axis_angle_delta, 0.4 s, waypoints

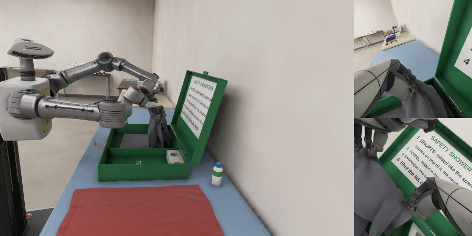R 724 -88 197, 30 -6 -95, 95 10 29, 0, tips 18 48 132, 26 62 136, 4 61 136, -11 54 132. L 770 124 198, 34 -6 -94, -17 -99 0, 0, tips 19 -52 131, 26 -65 136, 5 -62 135, -11 -57 132. Base. Camera 379 -1253 557, 35 90 -26, 94 -34 8

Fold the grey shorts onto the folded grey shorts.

right position: -0.1 0.0 -0.2; rotation: -0.78 0.61 -0.15 0.1; thumb: 0.5 3.6 -2.2; index: -0.6 -2.8 -1.3; middle: 0.1 -1.5 -0.8; ring: 0.0 0.0 0.0
left position: -0.2 0.0 -0.3; rotation: 0.43 0.56 0.70 0.2; thumb: 0.4 -3.3 -2.1; index: -0.5 2.8 -1.4; middle: 0.0 1.3 -0.6; ring: 0.0 0.0 0.0
base: 0.0 0.0 0.0
